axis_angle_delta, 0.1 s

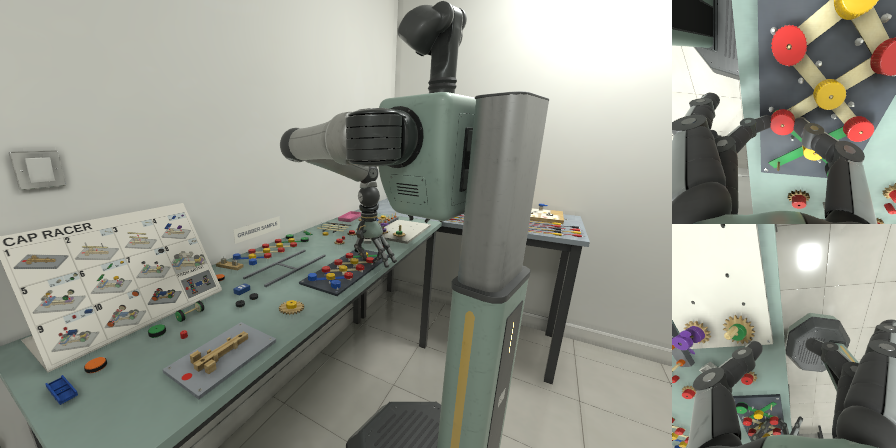R 349 -446 111, 1 0 -100, -98 -21 -1, 51, tips 0 -35 145, 23 100 131, 0 33 147, -23 102 129. L 338 -91 27, -4 -1 -100, 98 21 -4, 22, tips 0 19 142, 23 -78 145, 0 -20 145, -23 -87 141. Base. Camera -343 751 460, 69 -67 -27, -70 -71 -1

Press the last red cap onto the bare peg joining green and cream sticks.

right position: 0.0 0.0 0.0; rotation: -0.93 -0.32 -0.20 0.1; gripper: 5.1; thumb: 0.0 0.0 -0.1; index: 0.0 0.2 -0.2; middle: 0.0 0.0 0.0; ring: 0.0 -0.1 0.1
left position: -0.1 0.0 0.3; gripper: 0.7; thumb: 0.0 -3.4 -1.9; index: 0.0 0.0 0.0; middle: 0.0 5.3 -3.8; ring: 0.0 0.0 0.0
base: 0.0 0.0 0.0
